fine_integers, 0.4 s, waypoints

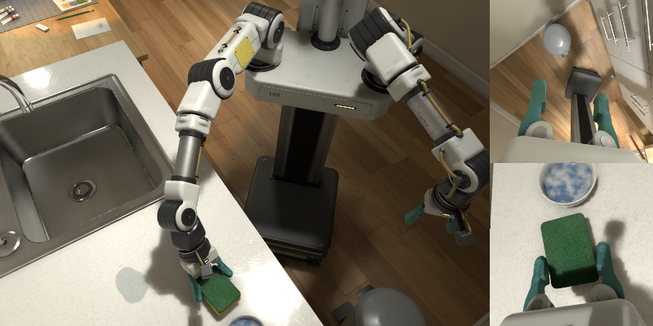R 693 -147 938, 35 45 -82, 82 -57 4, 72. L 495 289 1064, 0 0 -100, 0 -100 0, 72. Camera 982 -21 1828, -58 -12 -81, -23 97 2
69283,-14691,93847,-24589,-13005,-8031,7200,49511,28919,106409,-31410,-4,26,7200

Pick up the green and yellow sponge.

69324,-14632,93329,-24733,-12960,-8043,4900,49497,28919,106411,-31413,-5,13,7200
